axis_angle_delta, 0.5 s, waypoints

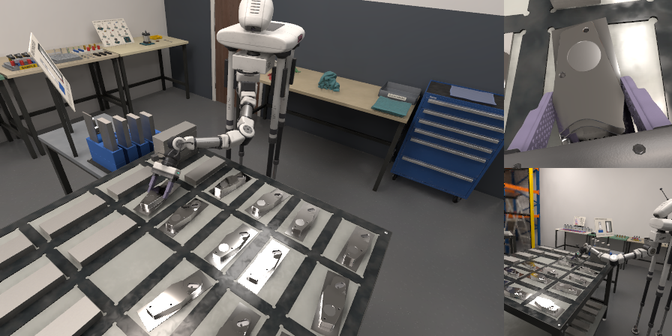R 1019 -112 33, 70 -6 -71, -8 -100 0, 68. Base. Camera 1751 503 820, -78 -23 -58, -32 94 6

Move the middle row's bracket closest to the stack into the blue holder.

position: -5.3 -11.1 13.8; rotation: 0.70 -0.13 -0.71 33.5; gripper: 5.8
base: 0.0 0.0 0.0
